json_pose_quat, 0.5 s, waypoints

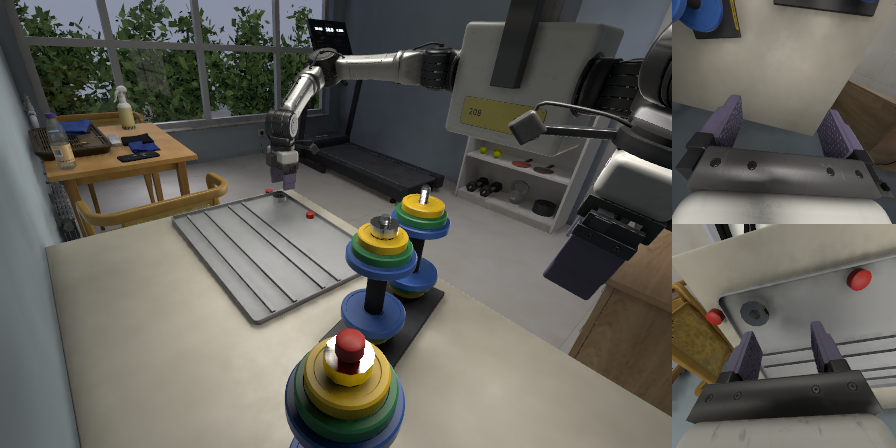R 453 -434 87, 0 1 -100, 4 100 1, 61. L 606 348 308, 2 -17 -98, -99 -14 0, 94. Base. Camera 977 397 479, -59 -65 -48, -76 65 6
{"right": {"position": [0.453, -0.434, 0.087], "rotation": [0.001, 0.021, 1.000, 0.003], "gripper": 0.061}, "left": {"position": [0.606, 0.348, 0.308], "rotation": [0.058, 0.753, -0.652, 0.064], "gripper": 0.094}, "base": [0.000, 0.000, 0.000]}

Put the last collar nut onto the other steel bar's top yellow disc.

{"right": {"position": [0.441, -0.477, 0.043], "rotation": [0.001, 0.013, 1.000, 0.004]}, "left": {"position": [0.607, 0.348, 0.308]}}
